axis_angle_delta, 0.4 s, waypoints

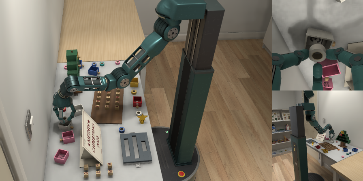R 630 165 67, 5 20 -98, -73 67 10, 27, tips 0 -25 152, 21 12 151, -14 8 149. Base. Camera 509 1327 1228, -16 -75 -64, -98 18 4

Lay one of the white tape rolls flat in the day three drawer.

position: 0.0 0.2 -1.2; rotation: -0.52 0.00 -0.86 0.3; gripper: 1.3; thumb: 0.0 0.6 -0.2; index: -0.4 -0.3 -0.1; middle: 0.0 0.0 0.0
base: 0.0 0.0 0.0
